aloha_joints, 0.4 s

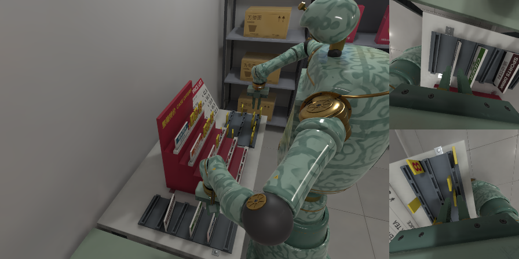R joints 56 84 -77 123 96 -84 -27, 323 -389 124, 0 1 -100, -100 -5 0, 16. L joints 68 77 -96 126 87 -80 -8, 312 344 97, 0 0 -100, 100 8 0, 16. Torso joints 378. Base. Camera 138 834 824, 35 -74 -58, -91 -40 -3
[1.187, 1.353, -1.678, 2.201, 1.527, -1.403, -0.145, 0.15, 0.977, 1.459, -1.349, 2.142, 1.677, -1.458, -0.474, 0.15, 0.378, 0.000, 0.000, 0.000]

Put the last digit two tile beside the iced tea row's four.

[1.187, 1.352, -1.678, 2.200, 1.527, -1.404, -0.145, 0.15, 0.887, 1.588, -1.377, 1.967, 1.674, -1.222, -0.831, 0.15, 0.378, 0.000, 0.000, 0.000]
